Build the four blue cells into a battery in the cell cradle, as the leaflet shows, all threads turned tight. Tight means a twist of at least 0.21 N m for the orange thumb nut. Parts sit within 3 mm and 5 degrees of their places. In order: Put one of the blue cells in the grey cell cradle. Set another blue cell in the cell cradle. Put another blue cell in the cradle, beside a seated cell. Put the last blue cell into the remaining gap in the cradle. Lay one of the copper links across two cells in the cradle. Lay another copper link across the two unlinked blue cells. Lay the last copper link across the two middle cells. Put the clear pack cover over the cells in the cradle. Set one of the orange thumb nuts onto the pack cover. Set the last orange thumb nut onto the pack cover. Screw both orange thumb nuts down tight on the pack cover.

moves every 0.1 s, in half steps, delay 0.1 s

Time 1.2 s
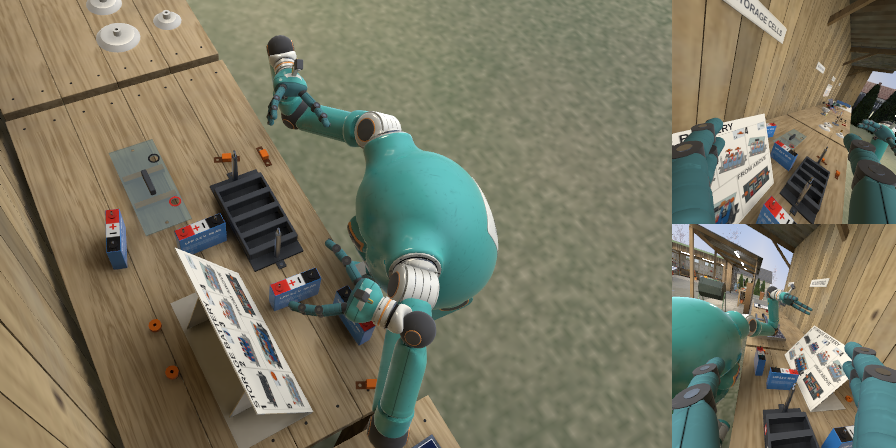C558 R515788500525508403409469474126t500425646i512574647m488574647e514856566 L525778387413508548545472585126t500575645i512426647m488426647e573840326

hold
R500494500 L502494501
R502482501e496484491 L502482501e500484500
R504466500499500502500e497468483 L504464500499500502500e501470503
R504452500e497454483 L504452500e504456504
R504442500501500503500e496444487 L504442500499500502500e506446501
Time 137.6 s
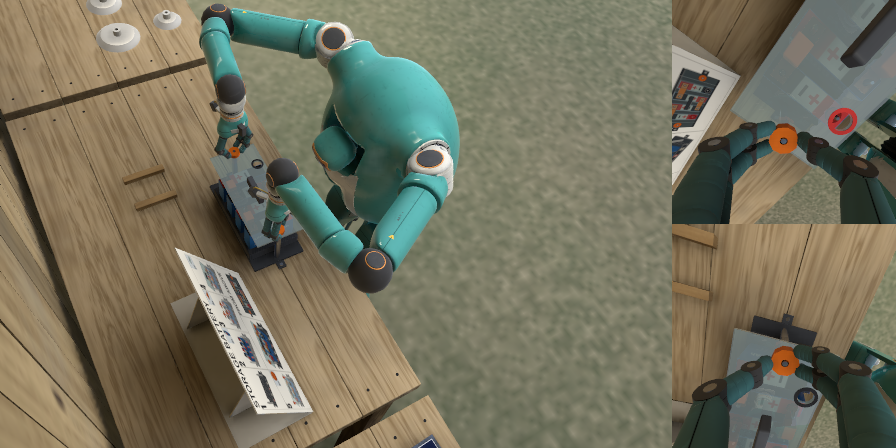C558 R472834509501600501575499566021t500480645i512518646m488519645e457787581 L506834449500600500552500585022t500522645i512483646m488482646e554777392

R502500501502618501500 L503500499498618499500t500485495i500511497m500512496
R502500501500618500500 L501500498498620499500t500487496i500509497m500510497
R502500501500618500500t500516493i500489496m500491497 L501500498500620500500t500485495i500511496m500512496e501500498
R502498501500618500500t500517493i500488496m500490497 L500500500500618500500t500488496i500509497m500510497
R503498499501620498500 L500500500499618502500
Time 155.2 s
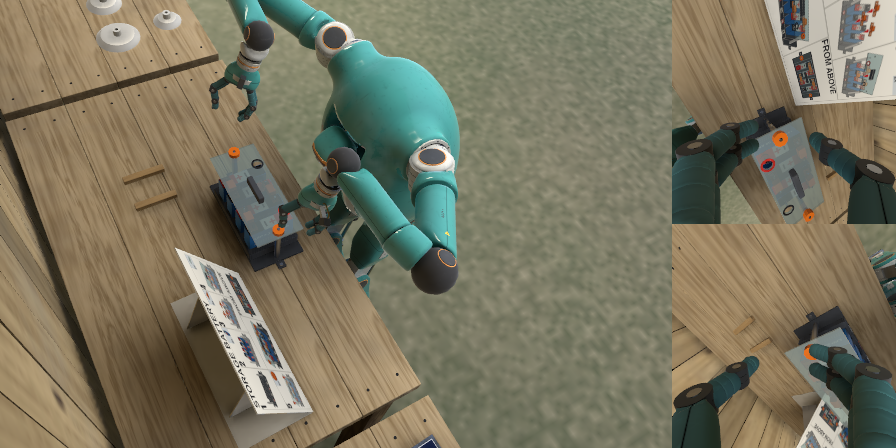C558 R468810525468593480595530489054t500464645i512535646m488535646e469769608 L517811437464593489408463488055t500537645i512464646m488465647e584761385

hold
hold
hold
hold
hold
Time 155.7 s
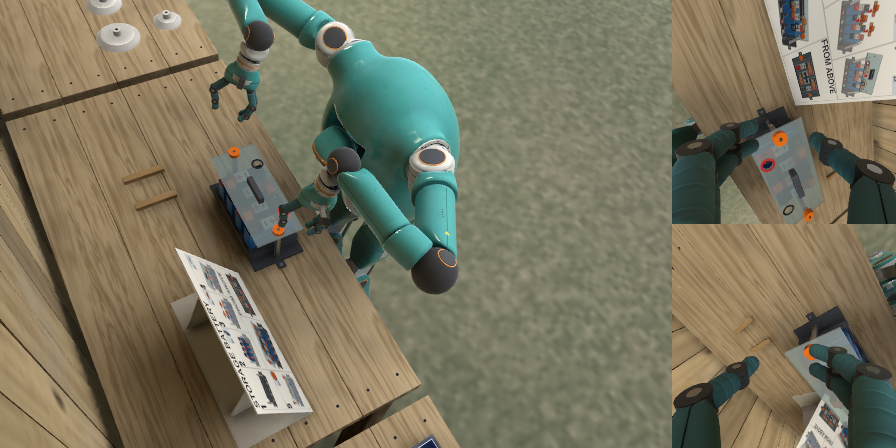C558 R469810525468593480595530489054t500464645i512535646m488535646e469769607 L517811437464593489408463488055t500537645i512464646m488465647e584761385

hold
hold
hold
hold
hold
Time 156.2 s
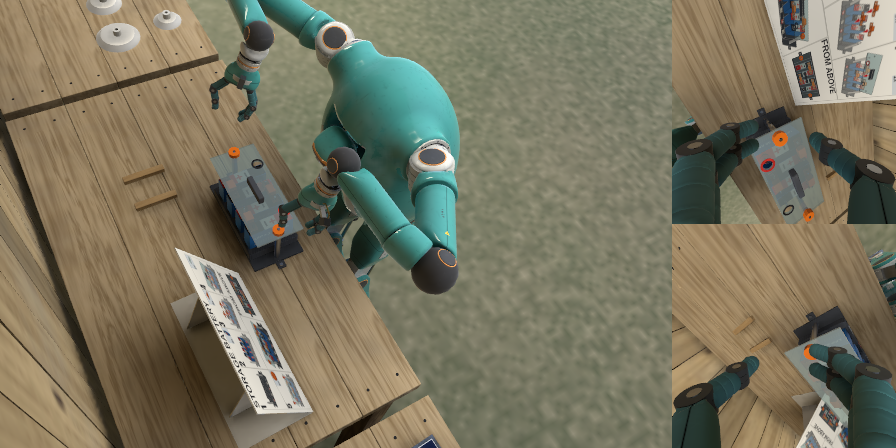C558 R469810525468593480595530489054t500464645i512535646m488535646e469769607 L517811437464593489408463488055t500537645i512464646m488465647e584761385

done
